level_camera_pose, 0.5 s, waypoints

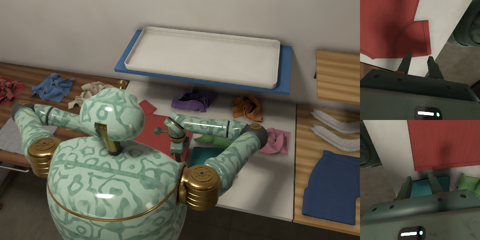R -50 1126 808, 1 100 0, 11 -1 99, 41. L -342 1149 812, 1 100 2, -10 2 -100, 41. Base. Camera 1217, -3 74 67, 100 4 0
R488782452501600500511499599041 L415787453501600502490502400041 B500500500

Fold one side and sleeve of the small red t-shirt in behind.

R486789451501600501525499597041 L413792448501600502477502403041
